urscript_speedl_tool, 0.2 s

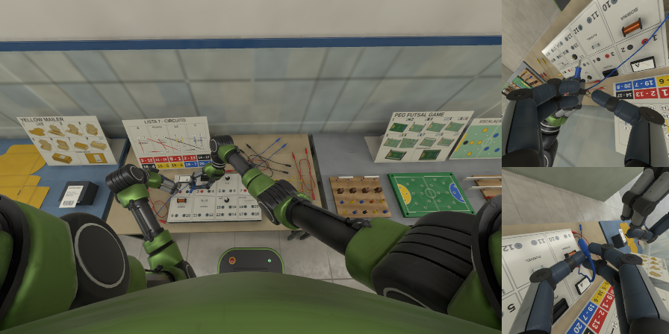R -247 793 325, -78 47 -41, -60 -74 30, 0, tips 0 -8 144, 12 12 147, -12 2 143. L -310 746 309, 53 84 12, -71 36 60, 15, tips 0 17 129, 12 -16 130, -12 -16 130. Base. Head 0 62. Camera 1004, 0 88 47, 100 0 0

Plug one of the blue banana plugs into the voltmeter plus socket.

speedl(in_tool([-0.035, -0.171, -0.034, 0.29, -0.11, -0.95]), a=5) # right
rq_move(255) # right
set_thumb([0.000, 0.024, -0.013]) # right
set_index([0.000, -0.016, -0.005]) # right
set_middle([0.000, -0.018, -0.006]) # right
speedl(in_tool([-0.079, 0.036, 0.019, 0.10, -0.85, -1.04]), a=5) # left
rq_move(226) # left
set_thumb([0.000, -0.009, -0.005]) # left
set_index([0.000, 0.000, 0.000]) # left
set_middle([0.000, 0.008, -0.006]) # left
set_base([0.000, 0.000, 0.00])
set_head([0.00, 0.00])
